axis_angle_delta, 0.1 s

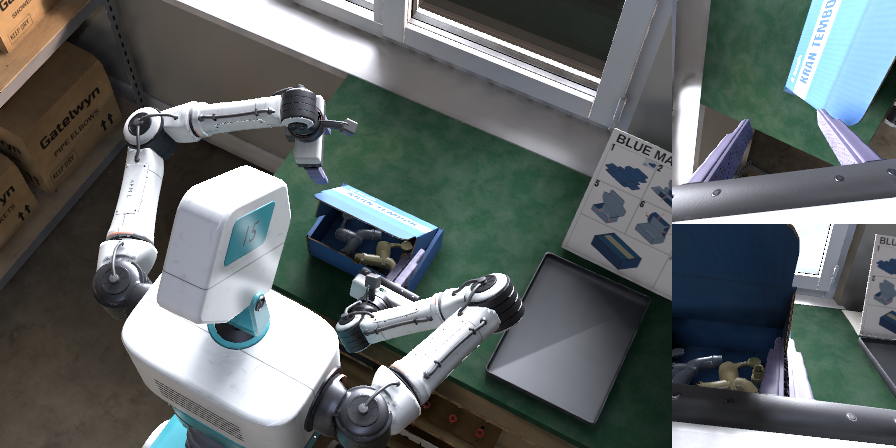R 497 -112 842, 96 -2 -29, -3 -100 -2, 2. L 533 129 994, 31 4 -95, -85 -43 -30, 95. Base. Camera -399 -509 2549, 44 29 -85, 50 -86 -3

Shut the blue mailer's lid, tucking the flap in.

right position: 0.0 0.0 -0.1; rotation: -0.06 0.99 -0.15 0.3; gripper: 0.0
left position: -0.2 -3.1 0.5; rotation: 0.06 0.57 -0.82 12.1
base: 0.0 0.0 0.0
